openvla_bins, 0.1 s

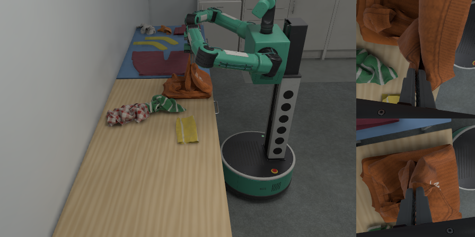R 100 -491 2210, 3 83 56, 100 -1 -4, 3. L 95 -365 2028, 3 82 57, 100 -1 -3, 3. Base. Camera 1896, -3 -82 -57

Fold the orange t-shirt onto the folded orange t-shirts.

123 133 131 128 130 127 0 122 133 131 128 130 125 0 128 128 128
